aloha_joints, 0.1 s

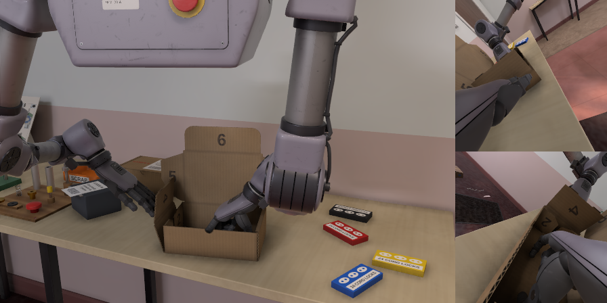R joints -4 -6 77 -148 75 81, 332 -22 10, 0 0 -100, 1 100 0, 40, tips 15 9 117, 24 85 118, 5 43 74, -11 40 66, -27 38 60. L joints -4 27 82 -120 83 81, 343 271 66, 0 8 -100, 0 100 8, 29, tips 55 -104 74, 30 -143 97, 5 -154 102, -20 -145 98, -45 -124 84. Torso joints 587. Base. Camera -650 -213 533, 94 19 -27, 19 -98 -1
[-0.066, 0.468, 1.429, -2.098, 1.441, 1.411, 0.30, 0.055, -0.104, 0.074, 0.030, -0.143, 0.097, 0.005, -0.154, 0.102, -0.020, -0.145, 0.098, -0.045, -0.124, 0.084, -0.064, -0.107, 1.338, -2.583, 1.316, 1.416, 0.42, 0.015, 0.009, 0.117, 0.024, 0.085, 0.118, 0.005, 0.043, 0.074, -0.011, 0.040, 0.066, -0.027, 0.038, 0.060, 0.587, 0.000, 0.000, 0.000]

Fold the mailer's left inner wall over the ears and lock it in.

[-0.077, 0.490, 1.490, -2.022, 1.472, 1.453, 0.31, 0.055, -0.105, 0.074, 0.030, -0.142, 0.097, 0.005, -0.156, 0.099, -0.020, -0.145, 0.098, -0.044, -0.124, 0.084, -0.071, -0.103, 1.304, -2.574, 1.282, 1.396, 0.39, 0.017, 0.010, 0.118, 0.024, 0.082, 0.119, 0.005, 0.043, 0.075, -0.011, 0.040, 0.066, -0.027, 0.038, 0.060, 0.587, 0.000, 0.000, 0.000]
